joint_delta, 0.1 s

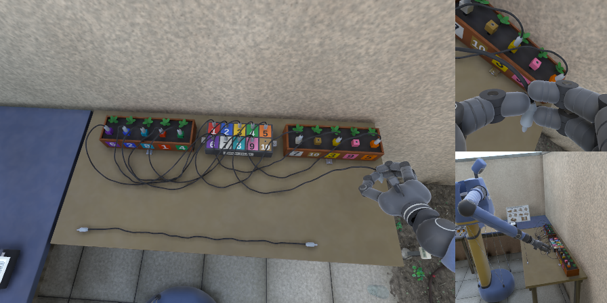R joints 9 93 -51 107 2 -18 146, 677 -717 221, 76 -5 -64, 35 -81 47, 0, tips 0 -13 158, 15 6 158, -15 13 161. Torso joints 926. Base. Camera 423 -278 927, 40 2 -91, 2 -100 -1

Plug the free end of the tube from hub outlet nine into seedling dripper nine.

R486461481467640499518500t500513491i500494495m500484491 B500500500
